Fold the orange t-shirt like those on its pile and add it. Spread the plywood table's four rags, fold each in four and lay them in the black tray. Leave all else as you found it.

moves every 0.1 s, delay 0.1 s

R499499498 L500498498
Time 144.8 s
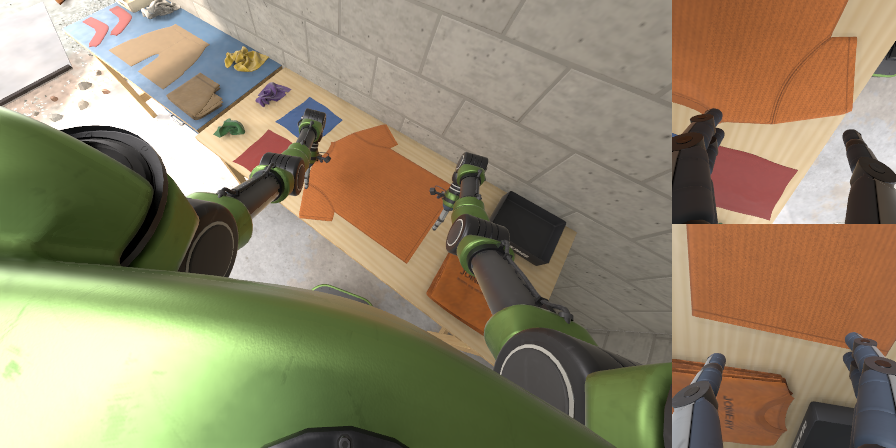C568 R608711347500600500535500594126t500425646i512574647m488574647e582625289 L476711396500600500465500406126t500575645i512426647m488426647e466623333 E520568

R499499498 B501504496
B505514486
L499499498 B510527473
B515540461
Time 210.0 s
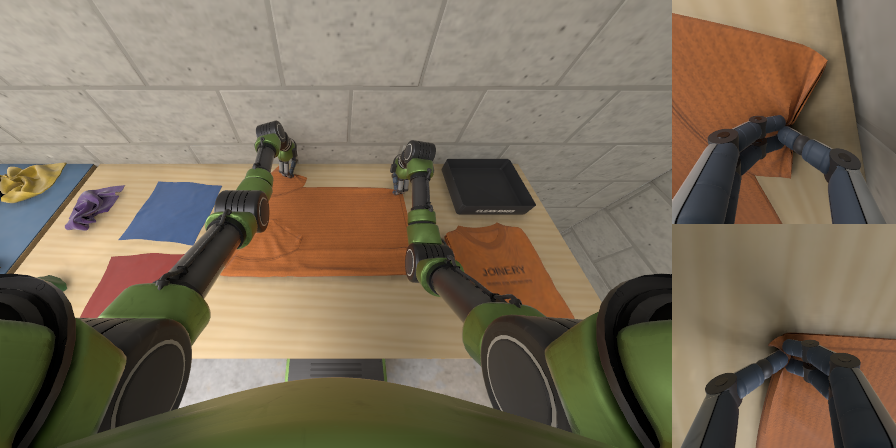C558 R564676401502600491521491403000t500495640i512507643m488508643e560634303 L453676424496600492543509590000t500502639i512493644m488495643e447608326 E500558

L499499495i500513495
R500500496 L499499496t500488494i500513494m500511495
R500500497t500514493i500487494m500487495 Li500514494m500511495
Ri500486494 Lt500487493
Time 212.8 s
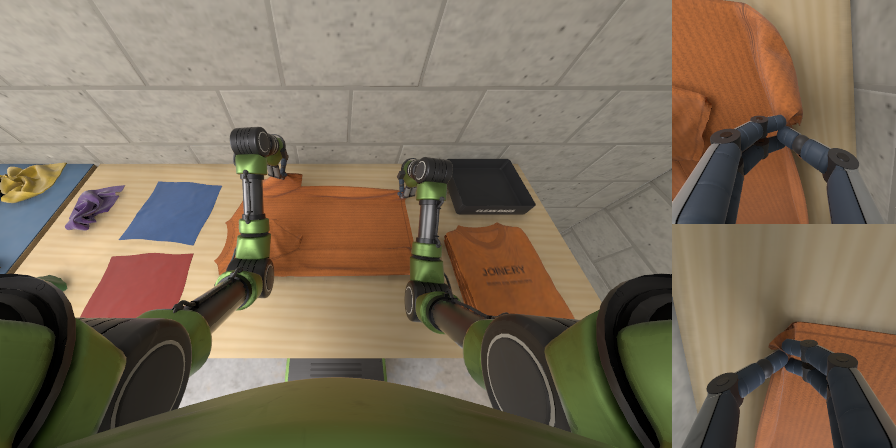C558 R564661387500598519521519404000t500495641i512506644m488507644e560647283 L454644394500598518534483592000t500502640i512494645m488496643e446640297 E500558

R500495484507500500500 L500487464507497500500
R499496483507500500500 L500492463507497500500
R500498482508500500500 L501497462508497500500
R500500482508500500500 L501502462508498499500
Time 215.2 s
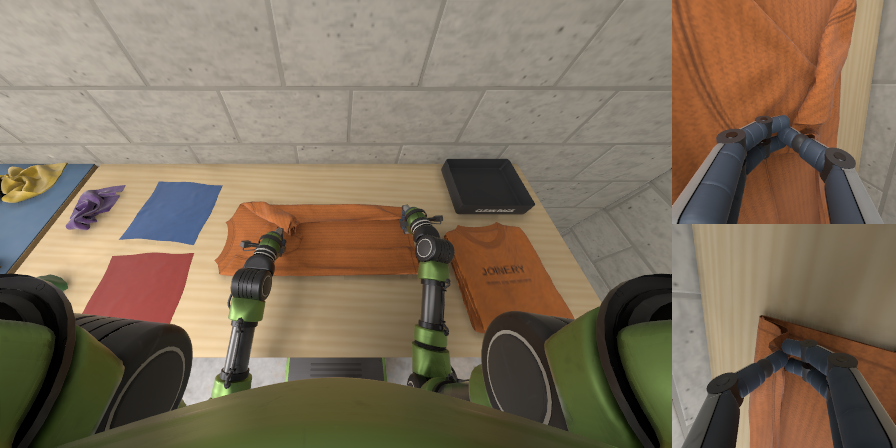C558 R564670362500579561521560423000t500496641i512506644m488507644e554655232 L454667339500579561522440577000t500501642i512498645m488498645e441647207 E500558

Lt500501501i500499500m500500501
Lt500503501i500499500m500499501
Li500499500
L500499500
L500497501499501500500t500502500i500498500m500498500
L499495503497501501500t500507502i500493501m500493501
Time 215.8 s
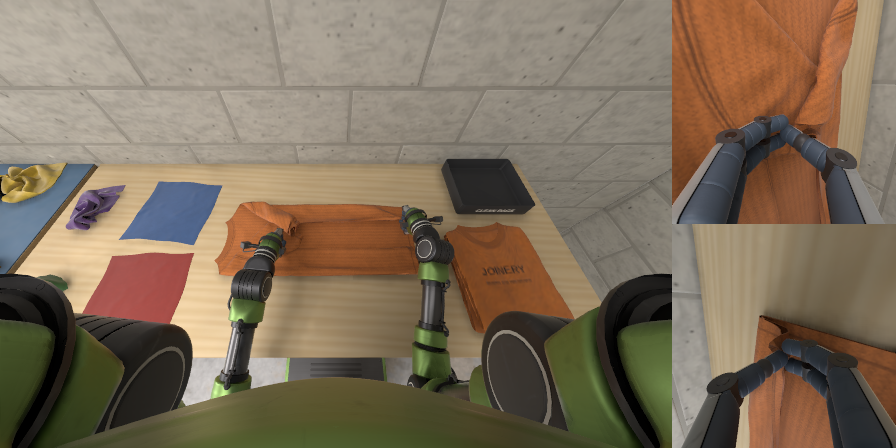C558 R564670362500579561521560423000t500496641i512506644m488507644e554655231 L454668339500579561521440577000t500505644i512496646m488496646e441647206 E500558

L498493505495502501500t500509502i500492501m500492501
L498491508493503502500t500508502i500492501m500492501
L497490509492503502500t500506500i500494500m500494500
L497490510492504502500t500505500i500495500m500495500
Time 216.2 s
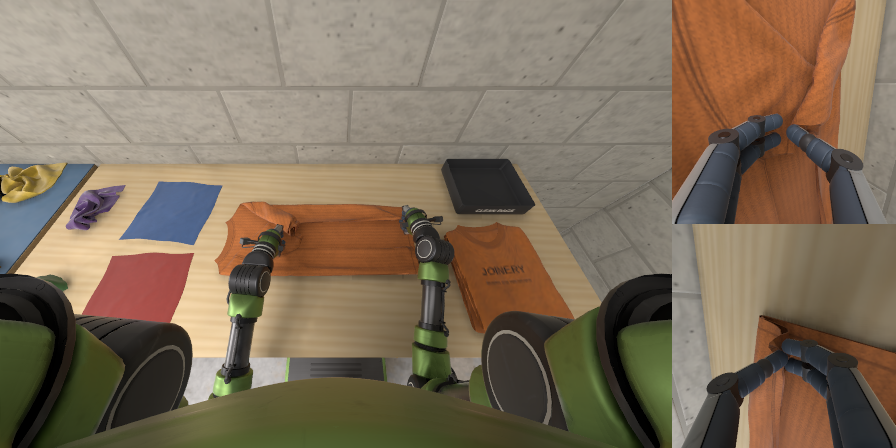C558 R564670362500579561521560423000t500496641i512506644m488507644e554655231 L454666340500581558523444579007t500513646i512489647m488489647e443649210 E500558

L497490510491504502500t500504500i500496500m500496500
L498490511491504502500t500505500i500495500m500495500
L498490511490504502500t500504500i500496500m500496500
L497491512489505502500t500505500i500495500m500495500
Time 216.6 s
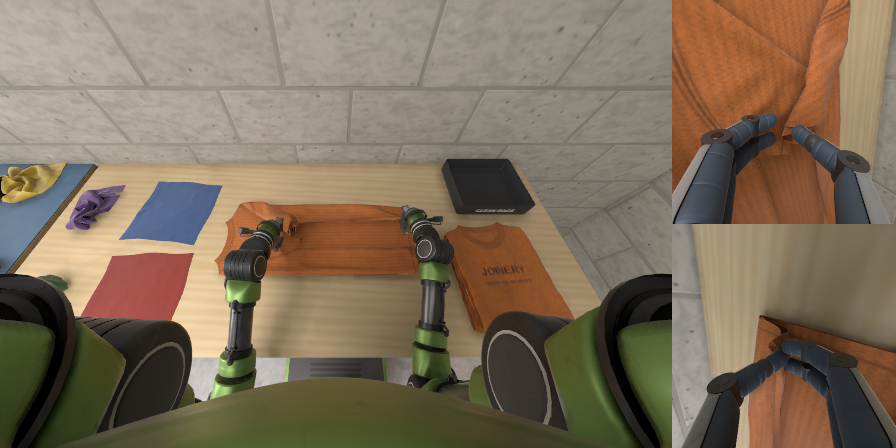C558 R564670362500579561521560423000t500496641i512506644m488507644e554655231 L453663343501587550528452583017t500518646i512483647m488484647e445652219 E500558

L497494515487506502500t500504500i500496500m500496500
L498496517486507502500t500505500i500495500m500495500
L498499520485508500500t500504500i500496500m500495500
L498501522484510499500t500504500i500495500m500495500
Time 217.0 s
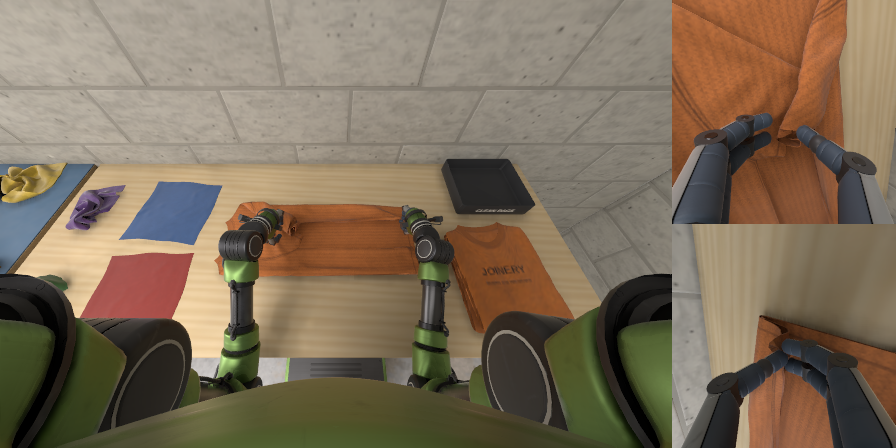C558 R564670362500579561521560423000t500496641i512506644m488507644e554655231 L452661348501593536535465587029t500524646i512478647m488478647e446655238 E500558

L498504522483511498500
L498507520484510498500
L499514515487508498500
L500520511491505499500
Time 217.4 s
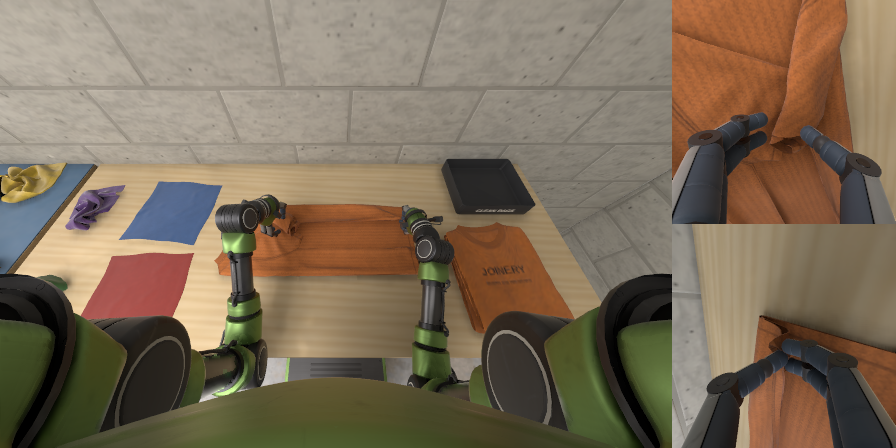C558 R564670362500579561521560423000t500496641i512506644m488507644e554655231 L452663354506598521543479588036t500527646i512474647m488474647e445655252 E500558

L501522506
L502519503
L501512500499500501500
hold
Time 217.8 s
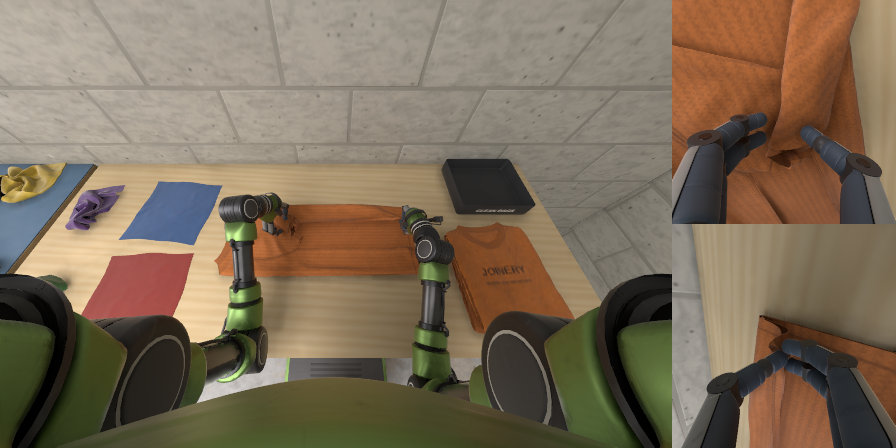C558 R564670362500579561521560423000t500496641i512506644m488507644e554655230 L452669357507599513547485587037t500527646i512473647m488474647e445655257 E500558

L500502499
L500500499500500500500
hold
hold
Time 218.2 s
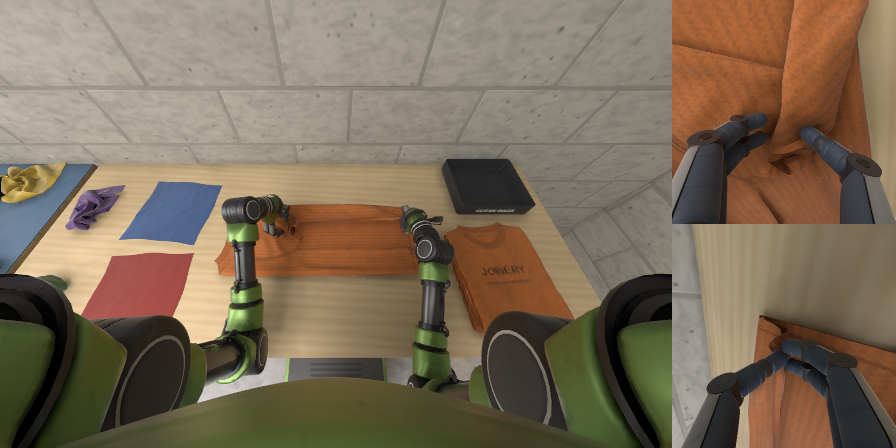C558 R564670362500579561521560423000t500496641i512506644m488507644e554655230 L452671357507599512547486587037t500527646i512473647m488474647e445655257 E500558

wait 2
Lt500499500i500501500m500502500
Lt500495499i500504499m500504499
L500500499t500496500i500505500m500504500
Lt500493498i500506499m500506499
Lt500500501i500500501m500501500
Lt500500501i500501500
